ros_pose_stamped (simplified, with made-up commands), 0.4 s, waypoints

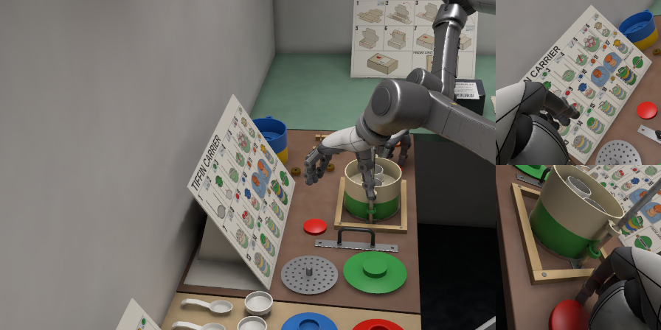R 510 -158 17, 1 1 -100, 70 71 2, 35, tips 12 13 134, 16 82 135, 7 47 76, -11 44 68. L 606 296 262, 0 0 -100, -91 42 0, 104, tips 9 10 133, 25 -112 135, 6 -113 135, -11 -113 131. Base. Camera 539 1319 950, 21 -82 -53, -98 -20 -7
right_pose: {position: {x: 0.5096, y: -0.1576, z: 0.0168}, orientation: {x: 0.378, y: 0.926, z: 0.008, w: 0.004}}
right_gripper: {position: 0.0350}
right_thumb: {thumb_x: 0.0125, thumb_y: 0.0131, thumb_z: 0.1337}
right_index: {index_x: 0.0159, index_y: 0.0817, index_z: 0.1353}
right_middle: {middle_x: 0.0069, middle_y: 0.0470, middle_z: 0.0762}
right_ring: {ring_x: -0.0111, ring_y: 0.0438, ring_z: 0.0681}
left_pose: {position: {x: 0.6064, y: 0.2958, z: 0.2621}, orientation: {x: -0.538, y: 0.843, z: 0.000, w: 0.000}}
left_gripper: {position: 0.1037}
left_thumb: {thumb_x: 0.0088, thumb_y: 0.0099, thumb_z: 0.1331}
left_index: {index_x: 0.0249, index_y: -0.1125, index_z: 0.1348}
left_middle: {middle_x: 0.0065, middle_y: -0.1125, middle_z: 0.1353}
left_ring: {ring_x: -0.0114, ring_y: -0.1132, ring_z: 0.1313}
base: {forward: 0.0000, left: 0.0000, turn_left: 0.000}

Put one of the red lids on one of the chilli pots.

right_pose: {position: {x: 0.5435, y: -0.1467, z: 0.0597}, orientation: {x: 0.416, y: 0.909, z: 0.008, w: 0.004}}
right_gripper: {position: 0.0319}
right_thumb: {thumb_x: 0.0125, thumb_y: 0.0152, thumb_z: 0.1338}
right_index: {index_x: 0.0169, index_y: 0.0798, index_z: 0.1352}
right_middle: {middle_x: 0.0069, middle_y: 0.0469, middle_z: 0.0764}
right_ring: {ring_x: -0.0111, ring_y: 0.0438, ring_z: 0.0684}
left_pose: {position: {x: 0.6062, y: 0.2958, z: 0.2624}, orientation: {x: -0.538, y: 0.843, z: -0.001, w: 0.000}}
base: {forward: 0.0001, left: 0.0000, turn_left: 0.000}
